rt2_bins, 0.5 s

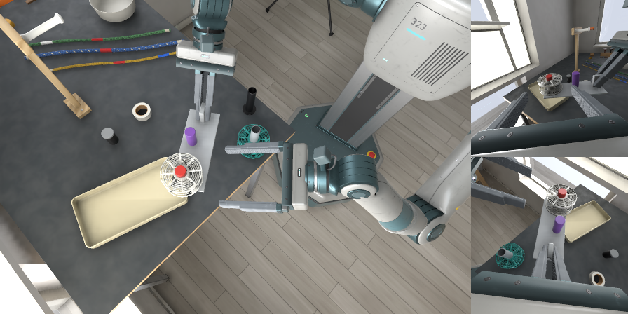R 563 -371 160, 50 24 -83, 44 -90 0, 12. L 667 -217 201, 48 -82 -30, -86 -51 0, 112. Camera 819 -121 796, -31 -17 -93, -58 81 4

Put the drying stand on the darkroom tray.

0 181 130 109 128 129 63 255 128 224 129 128 128 128 31
